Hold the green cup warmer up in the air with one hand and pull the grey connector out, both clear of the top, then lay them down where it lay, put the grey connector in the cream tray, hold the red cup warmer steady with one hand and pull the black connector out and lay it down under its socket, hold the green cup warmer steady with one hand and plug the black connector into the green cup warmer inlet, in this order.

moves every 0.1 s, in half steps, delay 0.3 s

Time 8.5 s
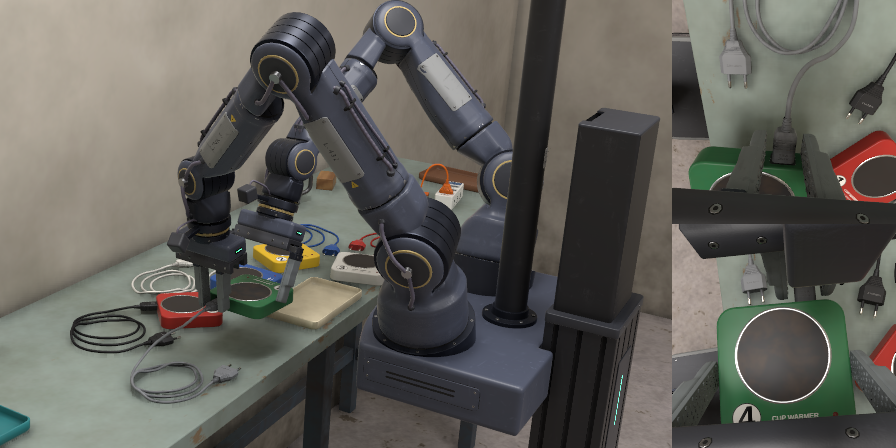C519 R472679665477591464416500554109e528576730 L458681653507599510415500553022e488566604

R504498502
R504498504 L500498496
R505498507502502498500 L499500494498500502500
R507498509 L495500489
R509500511 L493500485
R509500513502504498500 L490500479
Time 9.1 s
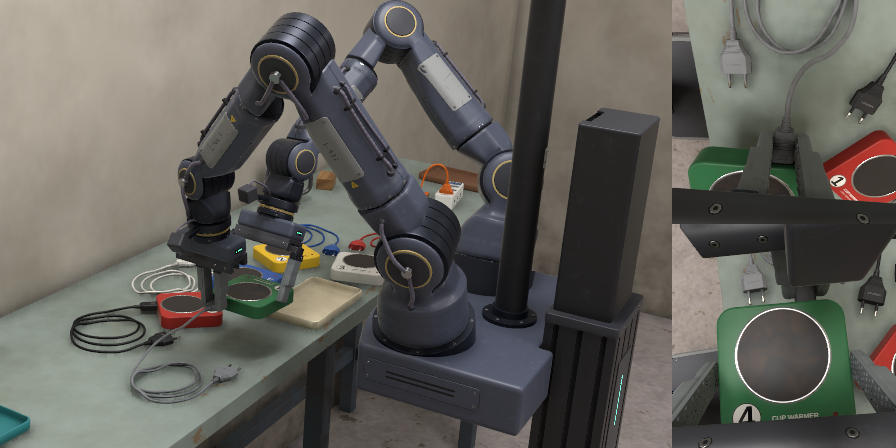C519 R472678665477591464415500553109e528576730 L458681653507599511415500553018e488566604

L486500475
R505498509502502498500 L483498470498500502500
R500496496 L488496479
R499496492498498502500 L493498487
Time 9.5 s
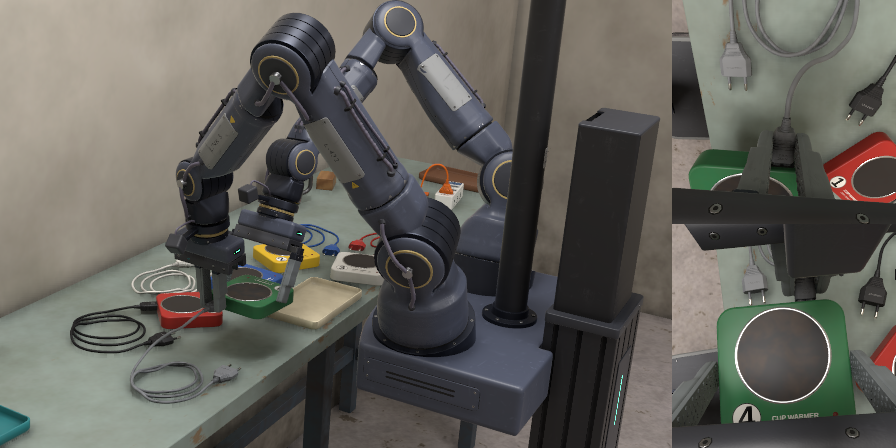C519 R473679665477590464416500554109e528576730 L457681652507599511415500553018e488566603

R499496494 L499498494500500500500
L500498498
hold
hold
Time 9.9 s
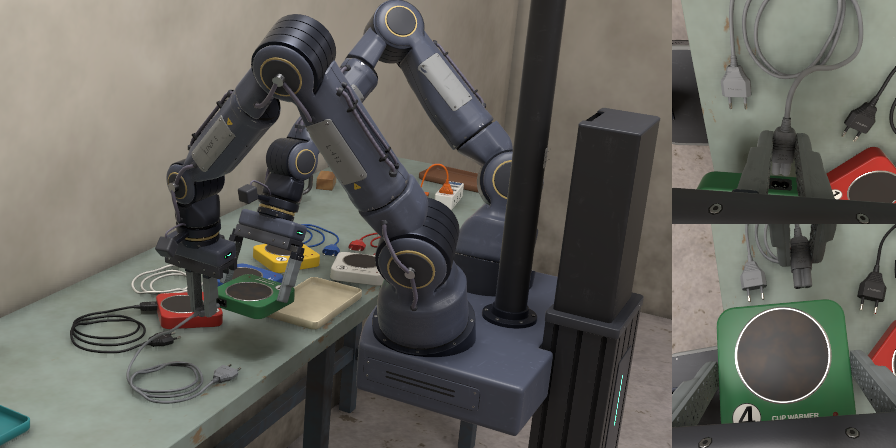C519 R473679665478591465416500554109e528576730 L454681647506599510415500553018e488566601

hold
R502508500 L504510500
R502522500 L504526500
R502540500 L502544500
R502554500 L502556500
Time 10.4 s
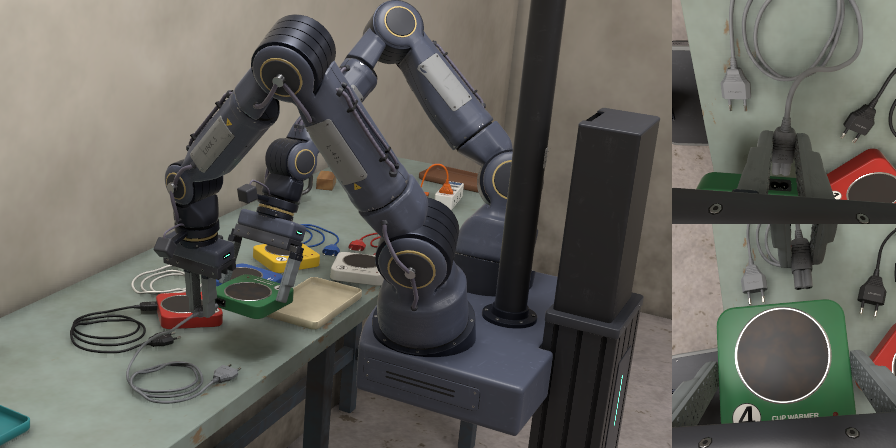C519 R472678665478591464416500554109e528576730 L454681647506599510415500553018e488566601

R502558500 L502564500
R502554500500498502500 L502562500
R504546500 L502552500
R504534502 L502538500
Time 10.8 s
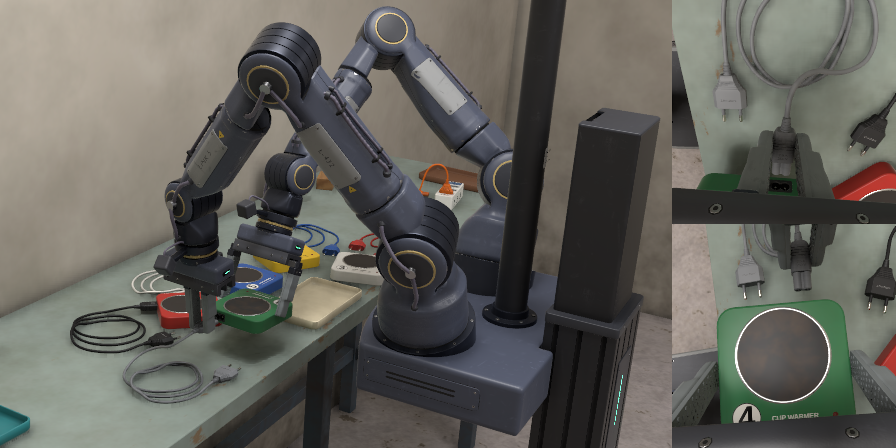C519 R472687665478591464416501554109e523579728 L454690647507599510415500553018e482570603

R502520500 L502522500
R502510500 L502512500
hold
hold
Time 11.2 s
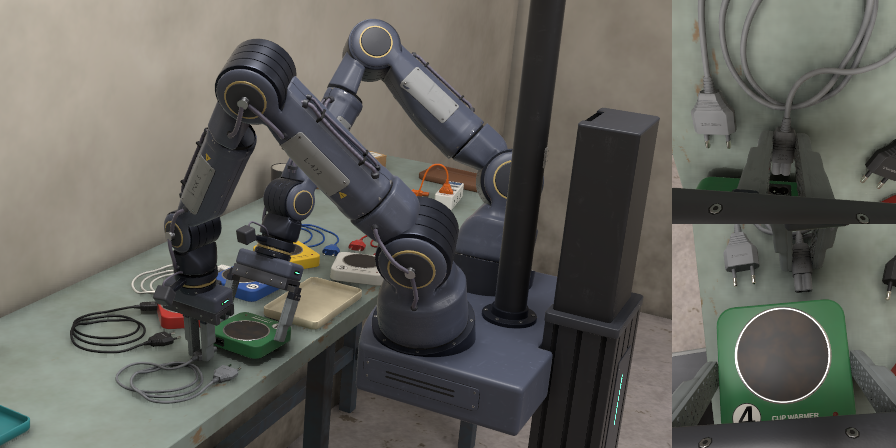C519 R472697665477591464415500553109e518584725 L454701647507599510415500553018e475577607

hold
L502498500
hold
L502500500
hold
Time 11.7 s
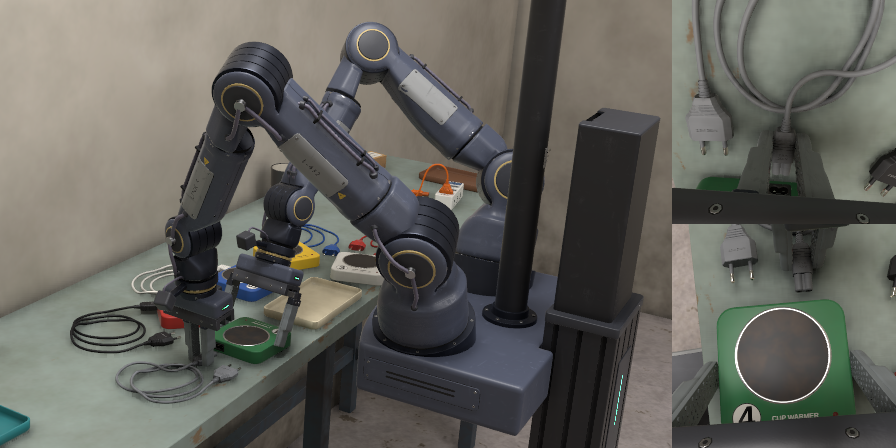C519 R472699664477591464415500553109e517585724 L454703647506599510415500553018e474577608

R502500500500500500510 L502502500500500500516
hold
hold
L502500500
hold
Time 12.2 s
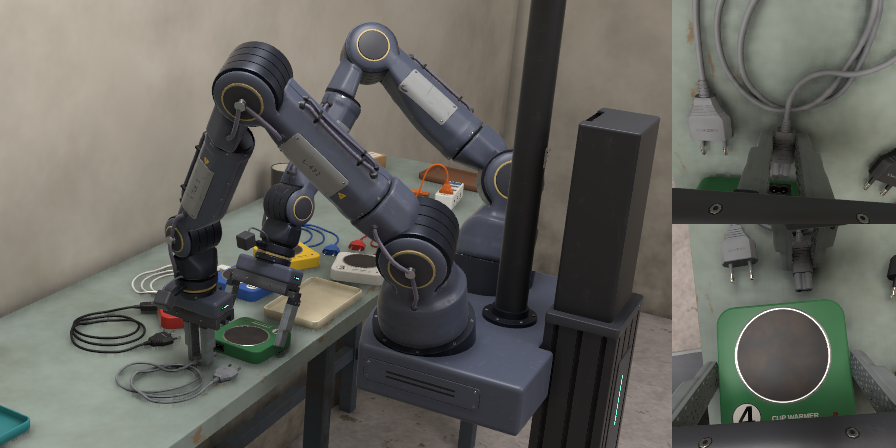C519 R472699664477591464415500553109e517585724 L454702647506599510415500553018e474577608

hold
hold
L504488502
L504476502
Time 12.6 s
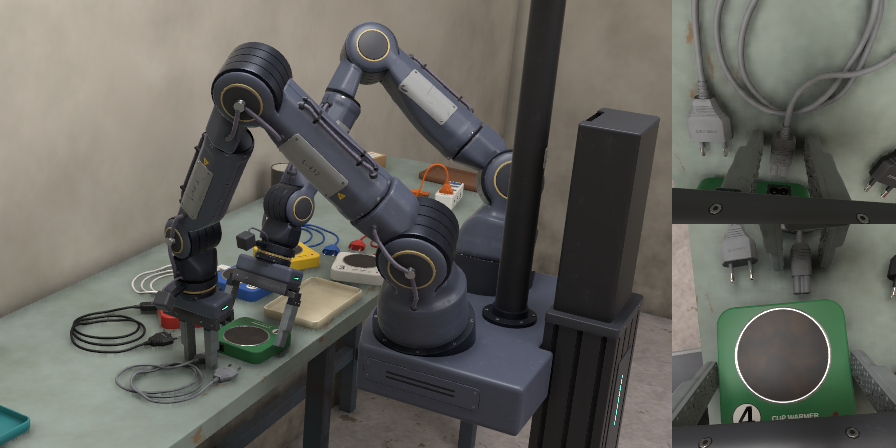C519 R472699664477591464415500553110e517585724 L454703647506599510415500553034e474577608

L508462505506500497500
L513454511513500493500
R502498500 L526460520524500484500
L541476532534500477500
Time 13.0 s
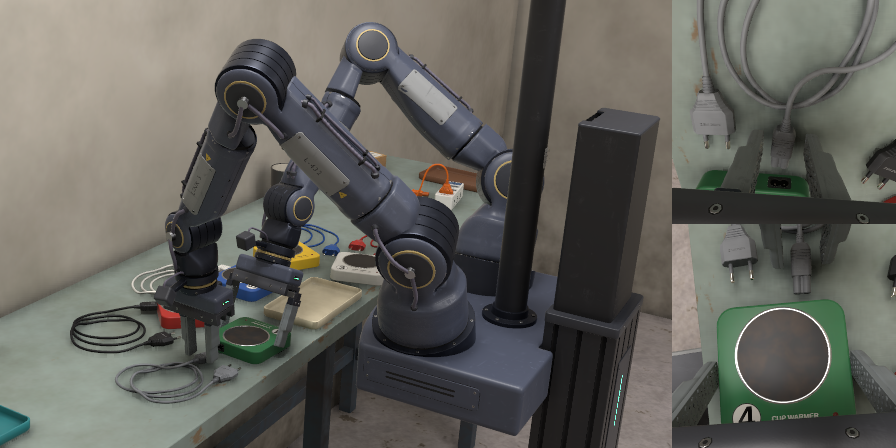C519 R472699664477591464415500553110e517585724 L454700647506599510415500553034e475576607

L551488541541500474500
L554496545538500475500
L549502541532500481500
L539508532523500486500
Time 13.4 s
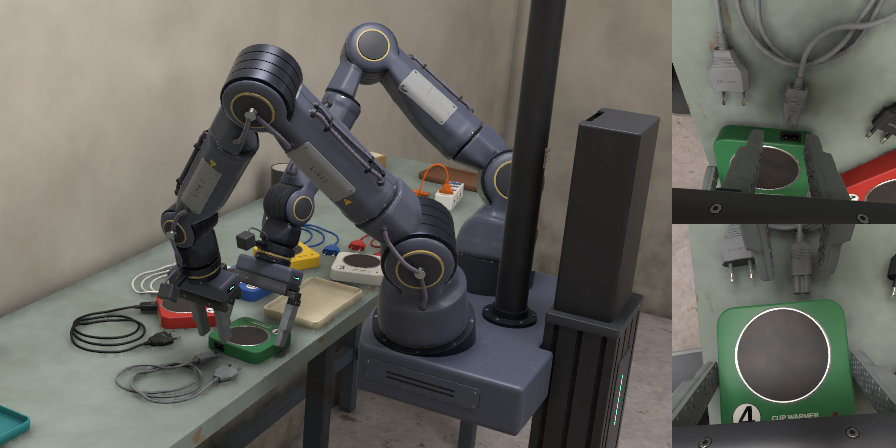C519 R472699664478591464415500553110e517585724 L460693652519594529415500553034e478576596

L528512521513500491500
L513516509
L506514505
R502496500 L502510500
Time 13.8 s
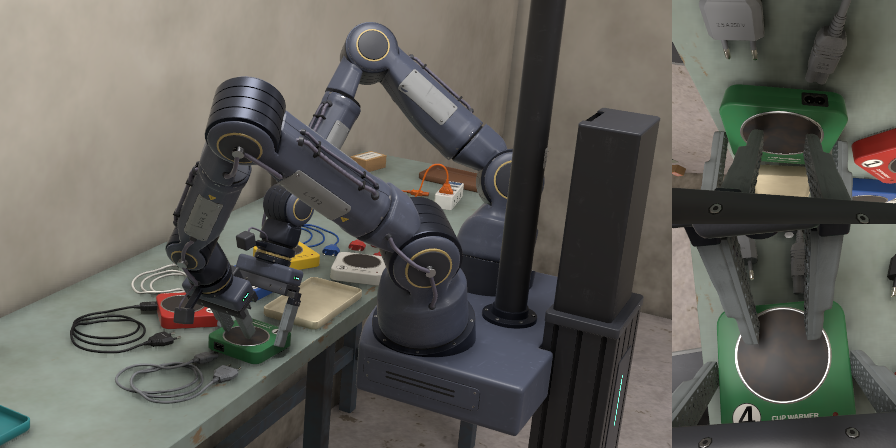C519 R472699664478591464415500553110e517585724 L469694660530583548415500553034e474585586

R502492500 L502508500
R502488500
R502484500
R502480500
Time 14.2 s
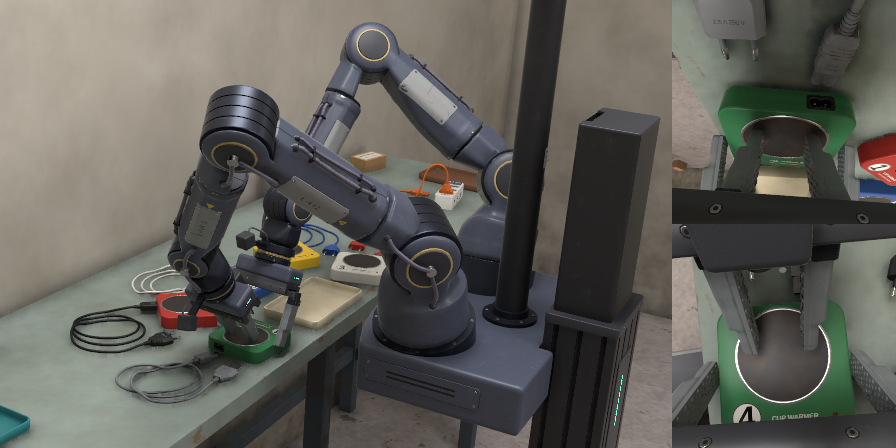C519 R472699664478591464415500553110e517585724 L470696660531582548416500554033e472588586

R502478500
R502484500
R502492502
hold
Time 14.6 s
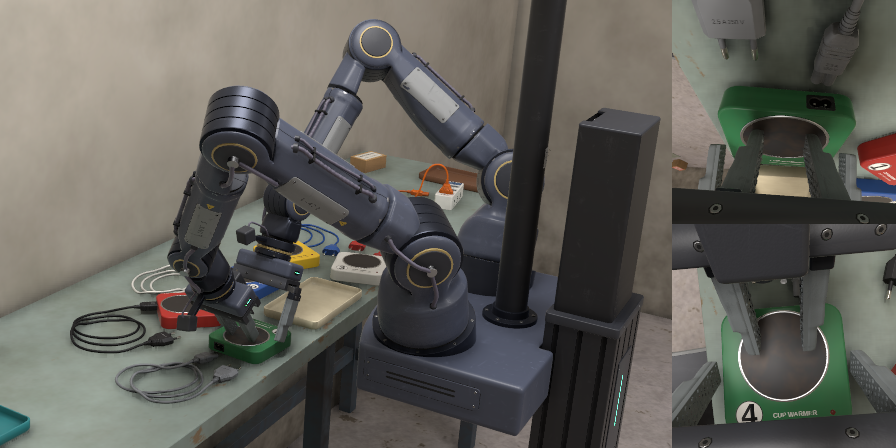C519 R472696664477591464415500553110e518584725 L470696661531582549416500554033e472588586

hold
R502494500500500500460 L500500500
R502488500500500500460 L496490500
R502484500502500498460 L478472500
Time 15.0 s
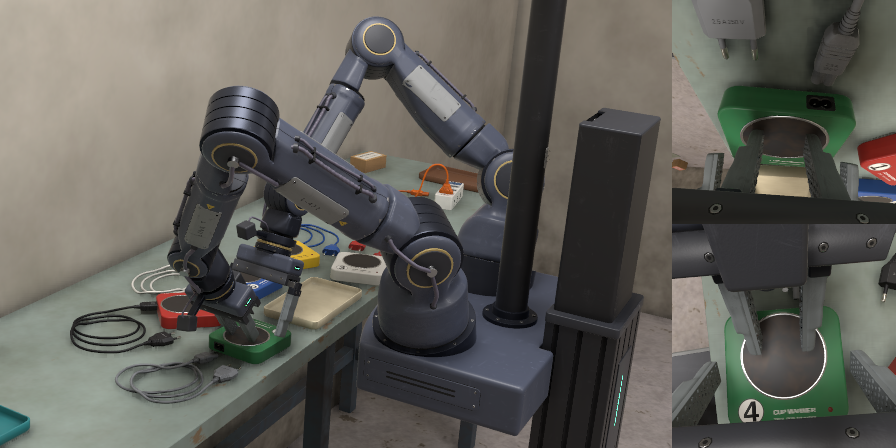C519 R472694664477591464415500553110e519583726 L470696661531582549416500554033e472588586

R502484498508500497500 L458458500
R493486487517500489500 L432454500
R480490472528500482460 L412458498
R460496452532500479460 L400464499
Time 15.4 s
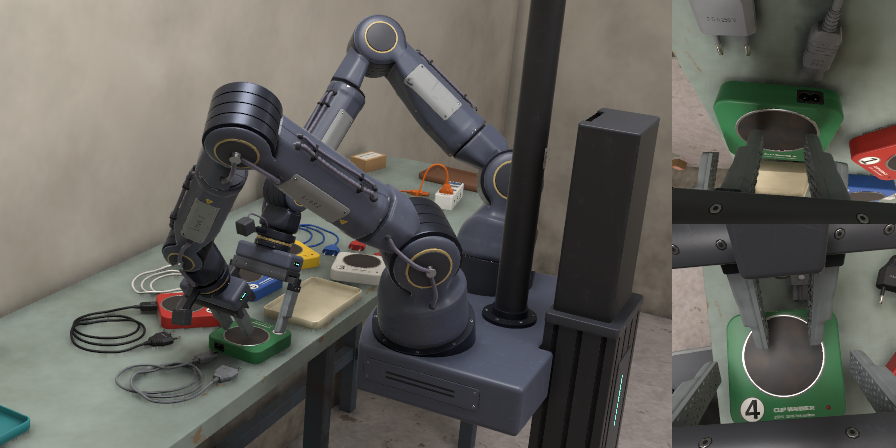C519 R472692664478591465415500553102e520582726 L466692660531582548415500553034e473586586

R445502441532500481468 L396472499
R439508440528502482500 L394484500
R440512448523502486500 L396494501
R457512466517500491500 L412502500
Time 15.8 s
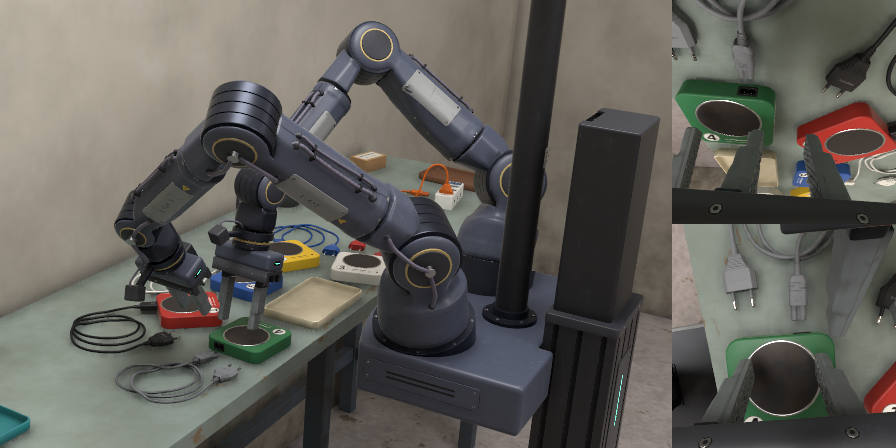C519 R466691657490598484415500553044e516583713 L447684660531582548416500554034e472586587

R475508484509500495500 L434504500
R491502493504500498500 L464502503
L486500501
R502498500
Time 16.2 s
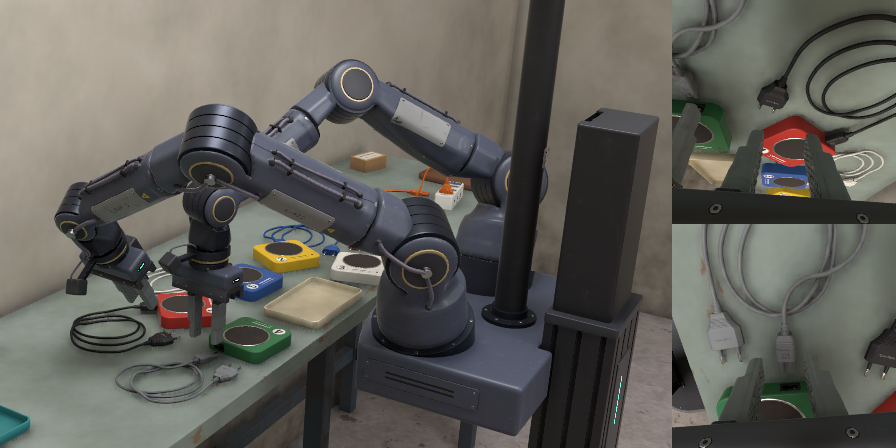C519 R455693647500600499415500553034e508596694 L426683659531582548416501554034e465595591

hold
hold
R502508500500502502500
R502520500500504502500
R504532500500504500500
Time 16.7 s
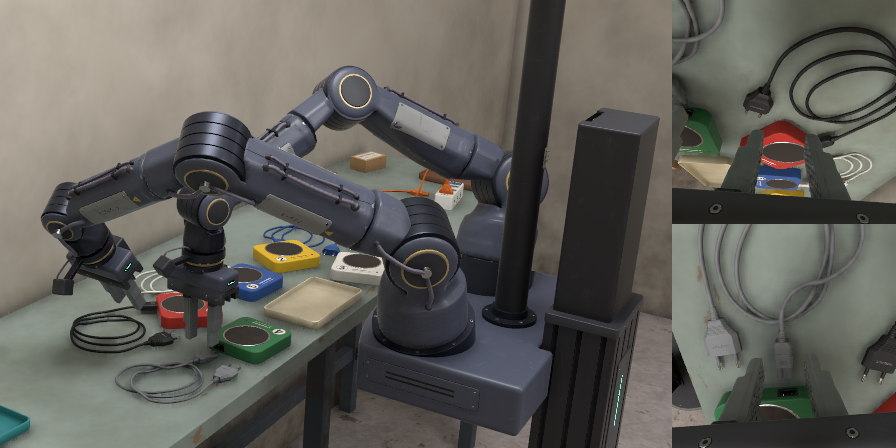C519 R454693647500600500415500553034e507599691 L423683659531582548416500553034e463598593

R502534498498504500500
R502530500
R504522500
R504512502
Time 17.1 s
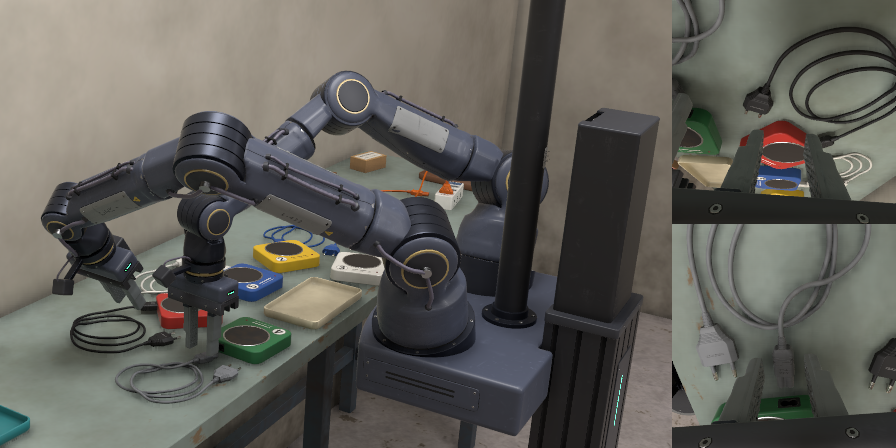C519 R454699647500600500417500555034e507601691 L423683659531582548415500553034e463598593

R502506502
hold
hold
hold
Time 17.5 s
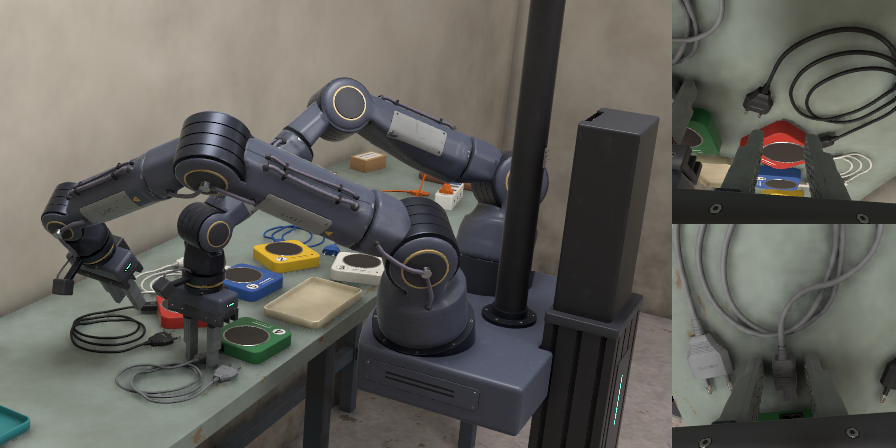C519 R454703646500600500417500556034e506603690 L423683659531582548415500553034e463598593

R504498500500500500466
hold
hold
R502498500
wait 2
R502496500
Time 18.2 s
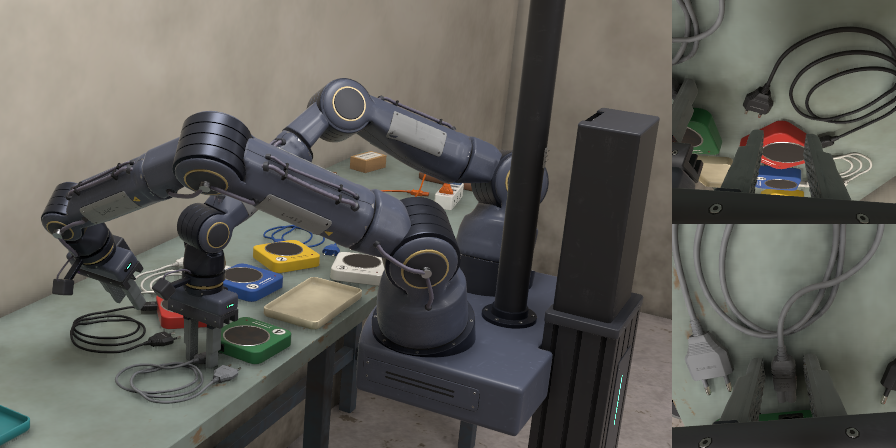C519 R454703646500600500417500556025e505604690 L423683659531582548415500553034e463598593

R502486500
R504472502
R503454506
R505442512
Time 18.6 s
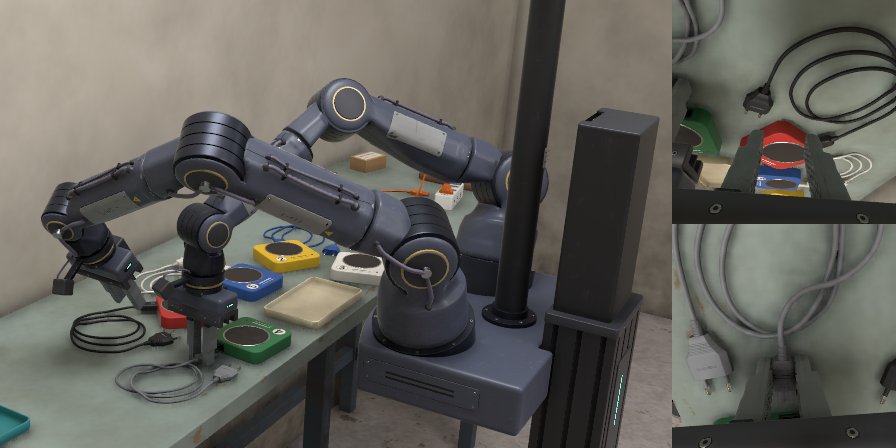C519 R454703646500600500417500556018e505604690 L423683659531582548415500553034e463598593

R511438535
R518442562
R526446585
R536454594
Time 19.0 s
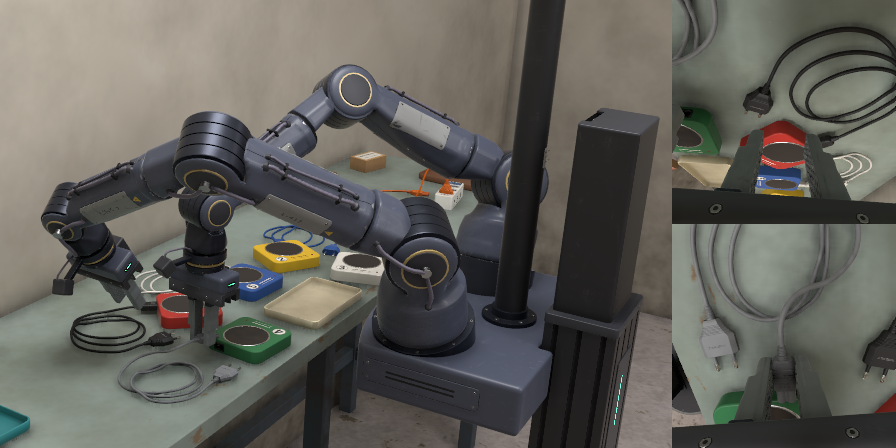C519 R454693648500600500417500556018e507598692 L423683659531582548415500553034e463598593

R543462598
R549472599
R558484596
R564492592
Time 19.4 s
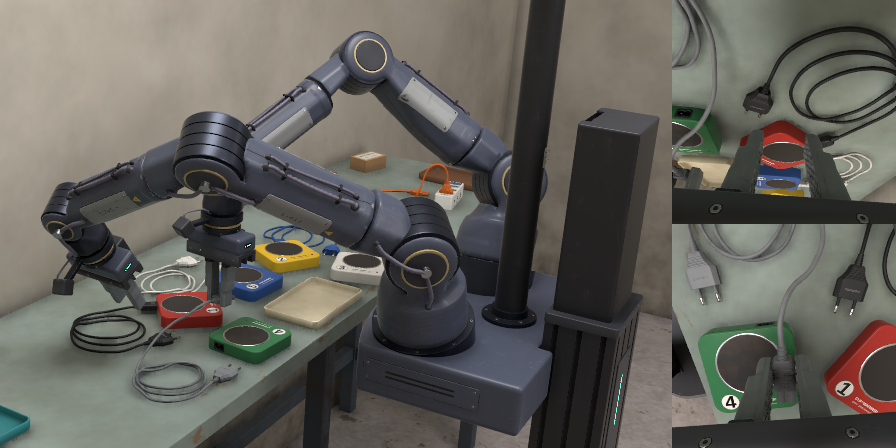C519 R460683666500600499417500556018e514586705 L423683659531582548415500553034e463598593

R570504589e549470563
R573512583e547476558
R579524577e544480550
R582530572
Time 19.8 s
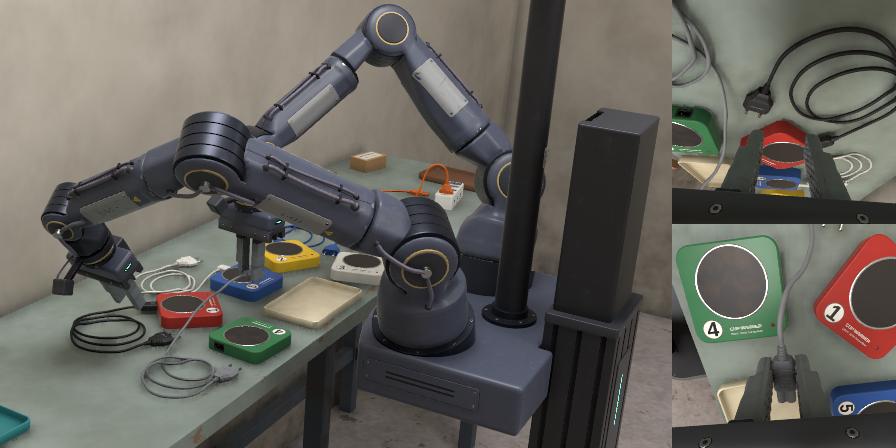C519 R472680686500600500417500556018e524576720 L423683659531582548415500553034e463598593

R579536561
R574538553
R555530537
R532516521
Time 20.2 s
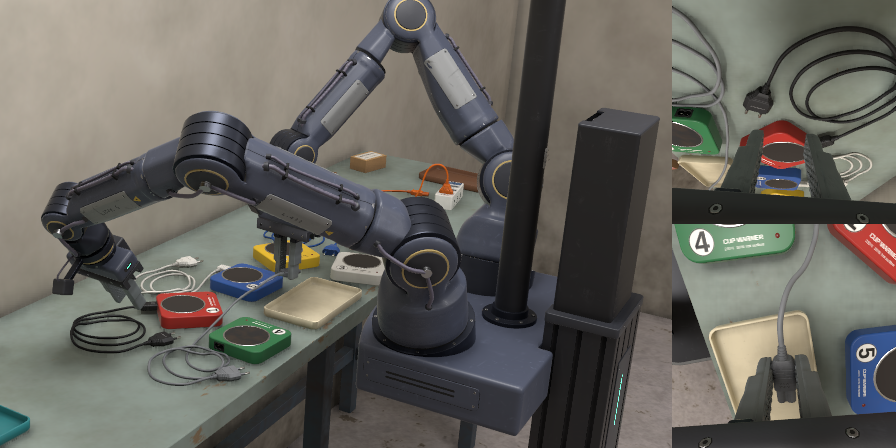C519 R488686702500600500417500556018e533571731 L423683659531582548415500553034e463598593

R515506509
hold
hold
hold
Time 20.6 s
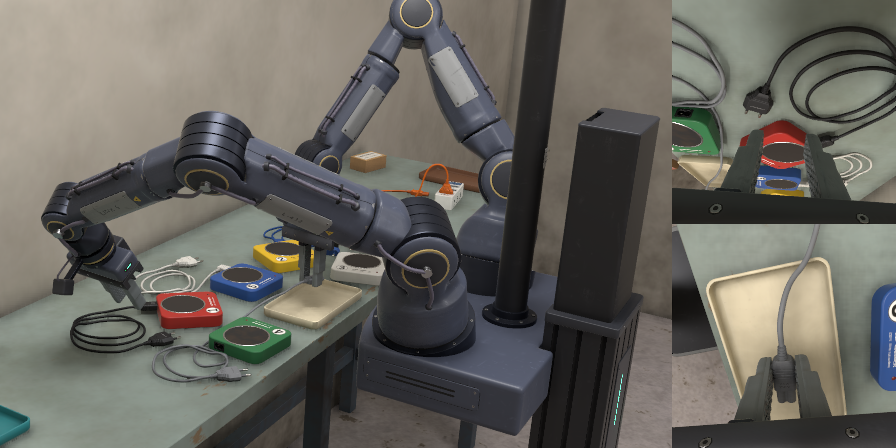C519 R497691709500600500417500556018e537570734 L423683659531582548415500553034e463598593

R497504490
R492508479
R485514465
R482520454
R482526452
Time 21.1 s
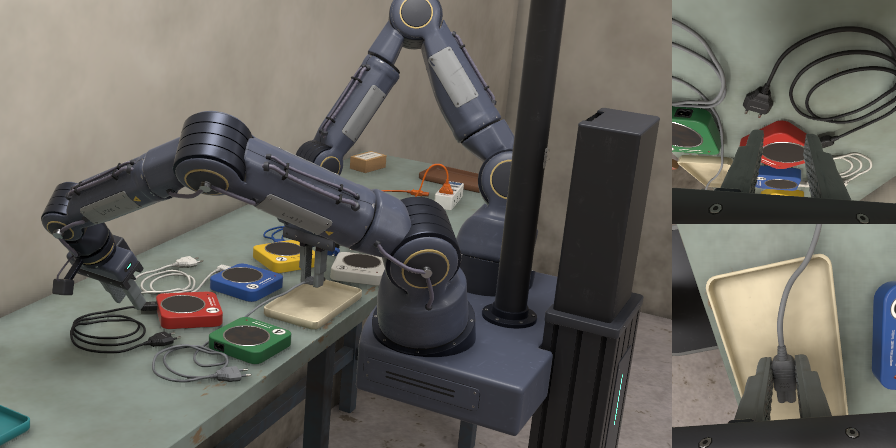C519 R497692708500600500417500556018e537570734 L423683659531582548415500553034e463598593

R484528460
R490528475
R497526490500502502500
R502520496
